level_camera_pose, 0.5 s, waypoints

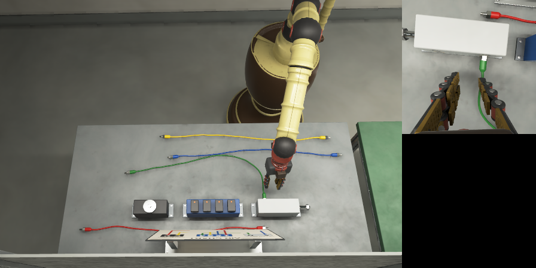R 267 1452 433, -1 98 -19, -99 -4 -13, 35. Base. Camera 1546, -2 91 42, 100 2 0
R567863358499598481401496487035 B500500500

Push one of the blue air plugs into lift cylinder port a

R592859372497582443418465454036
